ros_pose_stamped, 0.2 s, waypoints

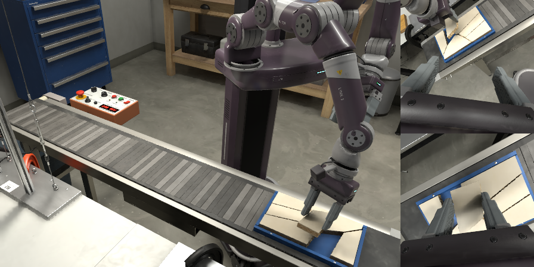R 560 -247 86, 9 -35 -93, -95 -31 3, 48. L 400 -37 229, 34 -60 -72, -90 0 -43, 94. Base. Camera 959 -736 703, -76 33 -55, 40 92 1
right_pose: {position: {x: 0.5603, y: -0.2468, z: 0.0859}, orientation: {x: 0.799, y: -0.574, z: 0.139, w: 0.116}}
right_gripper: {position: 0.0483}
left_pose: {position: {x: 0.3999, y: -0.0367, z: 0.2292}, orientation: {x: 0.603, y: -0.705, z: 0.367, w: 0.071}}
left_gripper: {position: 0.0940}
base: {forward: 0.0000, left: 0.0000, turn_left: 0.000}

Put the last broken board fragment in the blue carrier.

right_pose: {position: {x: 0.5864, y: -0.2357, z: 0.0754}, orientation: {x: 0.825, y: -0.536, z: 0.148, w: 0.105}}
right_gripper: {position: 0.0383}
left_pose: {position: {x: 0.3999, y: -0.0369, z: 0.2291}, orientation: {x: 0.603, y: -0.705, z: 0.367, w: 0.072}}
